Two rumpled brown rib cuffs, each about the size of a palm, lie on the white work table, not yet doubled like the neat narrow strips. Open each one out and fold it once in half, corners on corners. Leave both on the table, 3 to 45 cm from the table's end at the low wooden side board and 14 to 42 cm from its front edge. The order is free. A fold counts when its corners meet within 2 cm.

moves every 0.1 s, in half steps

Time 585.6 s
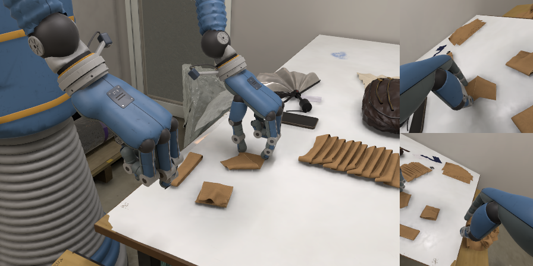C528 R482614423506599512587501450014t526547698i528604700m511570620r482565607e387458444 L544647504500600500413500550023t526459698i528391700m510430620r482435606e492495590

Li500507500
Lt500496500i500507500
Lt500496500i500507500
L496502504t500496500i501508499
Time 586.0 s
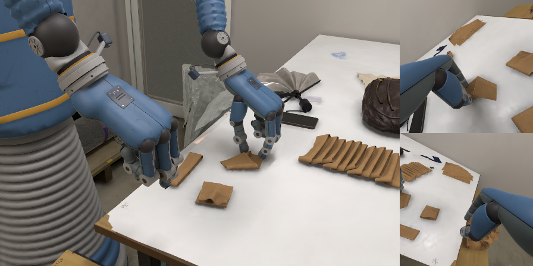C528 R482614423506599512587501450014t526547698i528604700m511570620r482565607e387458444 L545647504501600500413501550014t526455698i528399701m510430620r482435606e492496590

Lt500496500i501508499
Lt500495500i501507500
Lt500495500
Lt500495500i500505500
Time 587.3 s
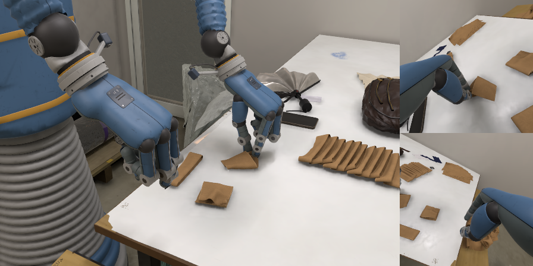C528 R482614423506599512587501450014t526547698i528604700m511570620r482565607e387458444 L544647504501600500413501550000t526442699i531416700m510430619r482435606e492495590

Lt502484495i503516494
Lm501500495r500500495
L496502504m501500495r500500495
Lm500500495
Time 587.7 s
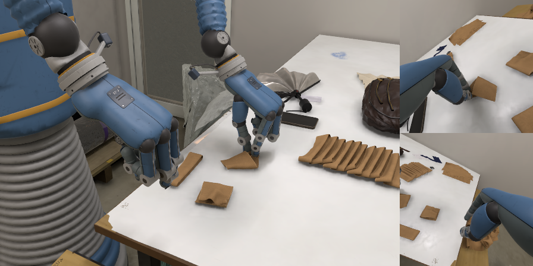C528 R482614423506599512587501450014t526547698i528604700m511570620r482565607e387458444 L545647504501600500413501550000t527444699i532419700m511431612r482435599e492495590

Lm500500495r500499496
Lm500500495r500499496
Lm500500495r500499496
Lm500500495r500499496
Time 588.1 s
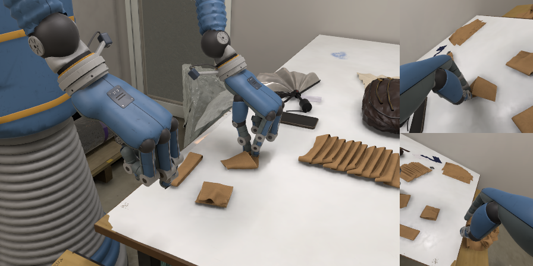C528 R482614423506599512587501450014t526547698i528604700m511570620r482565607e387458444 L545647504501600500413501550000t527444699i532419700m511431606r482434594e493495590

Lm500499496r500498497
Lm500498498
Lm500498498r500498499
Lm500498499
L494488500503500497500
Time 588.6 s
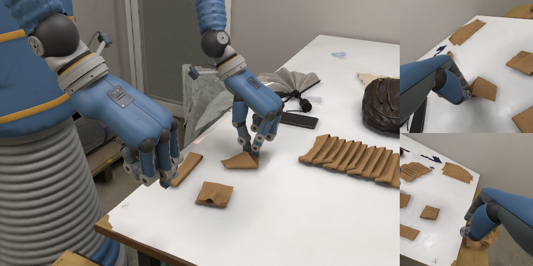C528 R482614423506599512587501450014t526547698i528604700m511570620r482565607e387458444 L545647504501600500413501550000t527444699i532419700m511428601r482431590e493495590

L493466496508502494500
L490434488515502489500
L489404482521504486500
R496496502 L485384478526504483500
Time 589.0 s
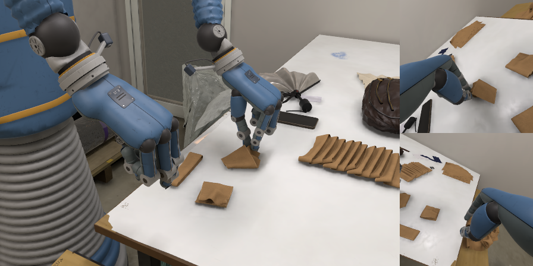C528 R482614423506599512587501450014t526547698i528604700m511570620r482565607e387458444 L544639502505600505414502551000t527444699i532419699m511428601r482431590e487488585

L485378475529506483500
L482386467533506482500
L478400456535506480500
L469422439536506479500e425496404
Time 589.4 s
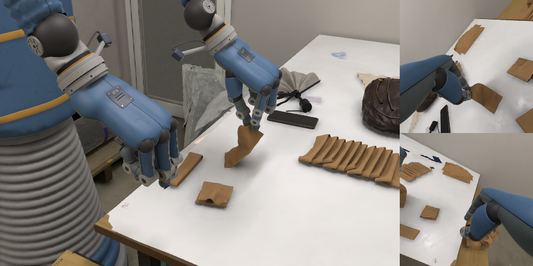C528 R482614422506599512587501450014t526547698i528604700m511570620r482565607e387458444 L542621498516597521416502554000t527444699i532419699m511428601r482431590e473474572

L463442422539506476500e429528394
L458462415537506477500e451558403
L457476417535506480500e475578420
L468492438521506489500e508576459
